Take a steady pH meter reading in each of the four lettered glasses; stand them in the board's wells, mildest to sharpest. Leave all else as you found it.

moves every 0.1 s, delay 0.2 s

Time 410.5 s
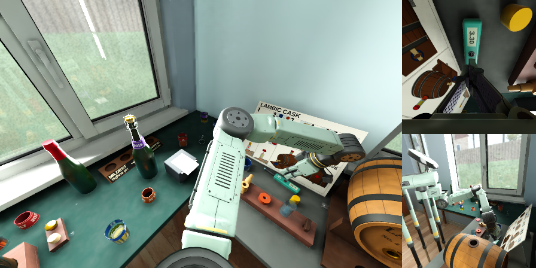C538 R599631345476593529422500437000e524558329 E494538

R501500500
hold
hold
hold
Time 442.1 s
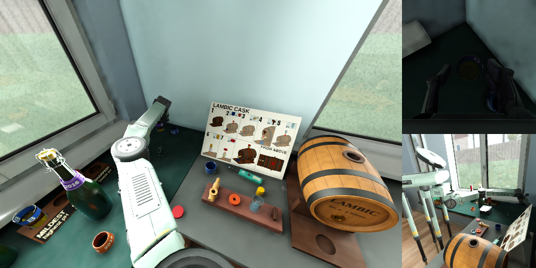C538 R431627444465577553584500555074e452578321 E494538

hold
hold
R500500500500500500475
hold
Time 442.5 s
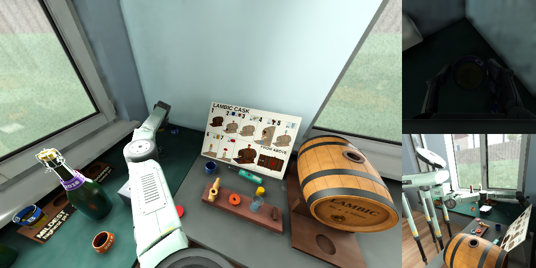C538 R429633447465577554584500555074e456582324 E494538

hold
hold
hold
hold
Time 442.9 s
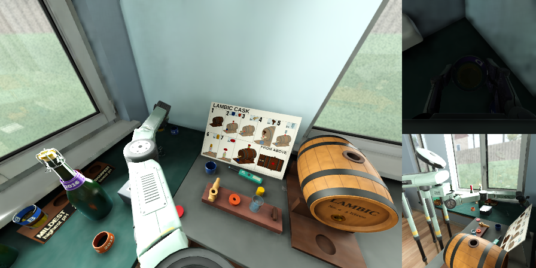C538 R429633447465577554584500555060e456582324 E494538

hold
R500500500500500500496
hold
hold
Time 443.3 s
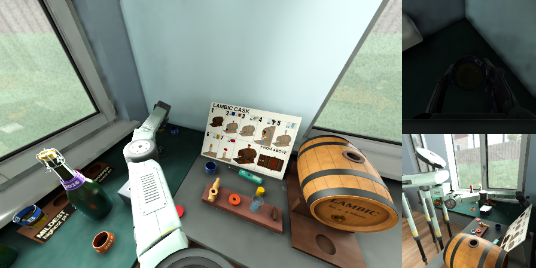C538 R429633447465577554584500555052e456582324 E494538

hold
hold
R500487500
R500472499
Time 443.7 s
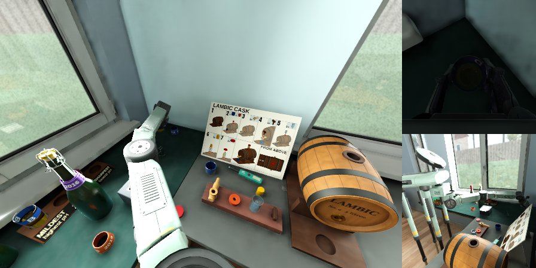C538 R429633447465577554584500555051e456582324 E494538

R498456494
R496451487
R491452476
R488457467
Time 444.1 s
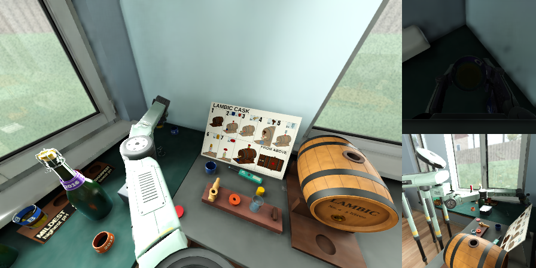C538 R429623446465577554584500555052e454577323 E494538

R485462461
R483465457
R480468454499501499500
R479470453499502499500
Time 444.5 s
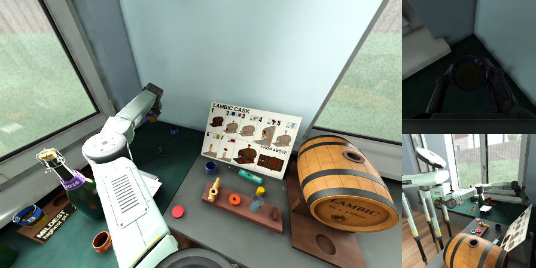C538 R424603431464576554584500555051e436564306 E494538

R478473454500503500500
R476475453500503500500
R475478452499503500500
R474479452499503500500
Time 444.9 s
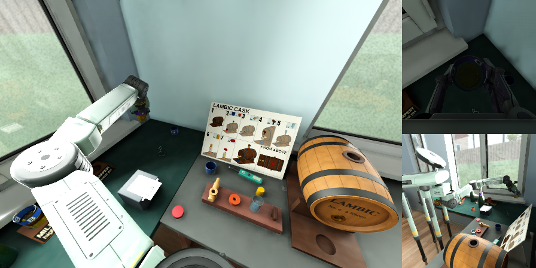C538 R417592415466576555585500553051e427558292 E494538

R473481453499503499500
R471483452500503499500
R469486452500504500500
R469489452500504500500
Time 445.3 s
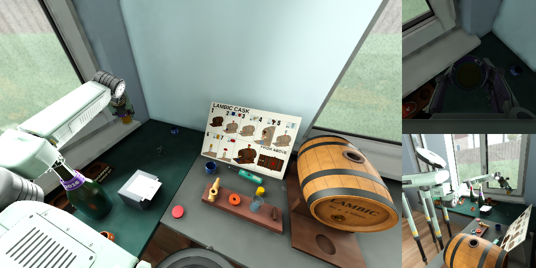C538 R406583395468576556587500549051e418555272 E494538

R468492452499503500500
R467495452499503500500
R466499453500503499500
R466502455500503499500
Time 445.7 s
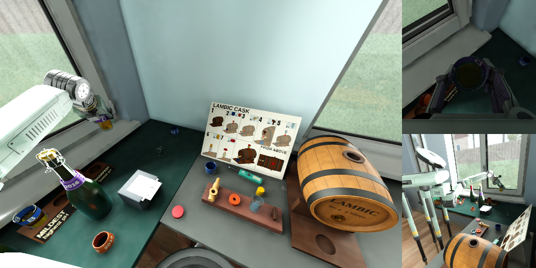C538 R394578375471576558590500544051e414556252 E494538

R465507454500503500500
R468511456500503500500
R470515459500503500500
R472518462500503500500
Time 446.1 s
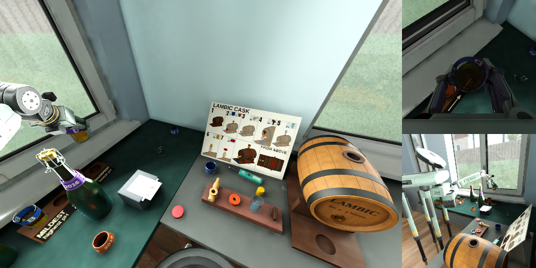C538 R379579355474577559592500540051e413561235 E494538

R478519469
R485516477499501500500
R492510488499501500500
hold
